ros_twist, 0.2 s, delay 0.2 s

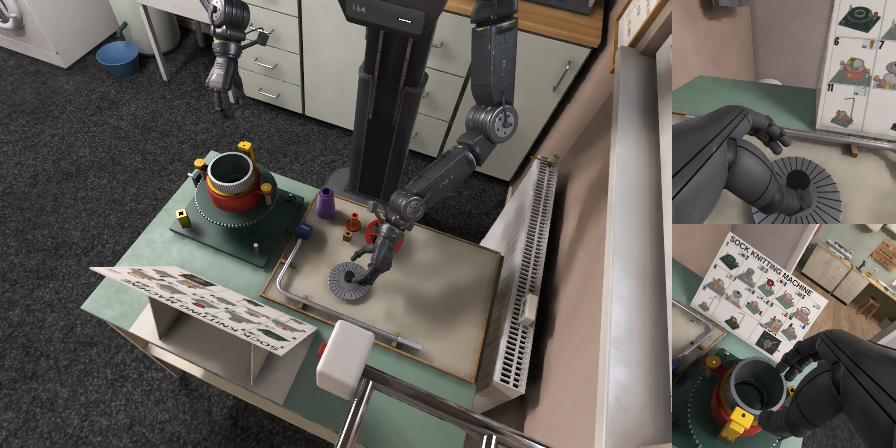R 430 -250 327, 3 19 -98, 100 -2 2, 40, tips 13 13 105, 20 66 106, 5 66 106, -8 34 55, -18 33 50. L 589 139 83, 33 -59 -74, -87 -49 0, 48, tips 13 -9 105, 20 -70 105, 5 -69 105, -8 -34 56, -18 -33 50. Base. Camera 1046 237 981, -52 -18 -83, -38 92 4

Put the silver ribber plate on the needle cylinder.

right_twist: {linear: {x: 0.000, y: 0.000, z: 0.000}, angular: {x: 0.00, y: 0.00, z: 0.00}}
right_gripper: {position: 0.041}
right_thumb: {thumb_x: 0.000, thumb_y: 0.000, thumb_z: 0.000}
right_index: {index_x: 0.000, index_y: 0.000, index_z: 0.000}
right_middle: {middle_x: 0.000, middle_y: 0.000, middle_z: 0.000}
right_ring: {ring_x: 0.000, ring_y: 0.000, ring_z: 0.000}
right_little: {little_x: 0.000, little_y: 0.000, little_z: 0.000}
left_twist: {linear: {x: 0.003, y: 0.009, z: -0.004}, angular: {x: 0.00, y: 0.00, z: 0.00}}
left_gripper: {position: 0.048}
left_thumb: {thumb_x: 0.000, thumb_y: 0.000, thumb_z: 0.000}
left_index: {index_x: 0.000, index_y: 0.000, index_z: 0.000}
left_middle: {middle_x: 0.000, middle_y: 0.000, middle_z: 0.000}
left_ring: {ring_x: 0.000, ring_y: 0.000, ring_z: 0.000}
left_little: {little_x: 0.000, little_y: 0.000, little_z: 0.000}
cmd_vel: {linear: {x: 0.000, y: 0.000}, angular: {z: 0.00}}
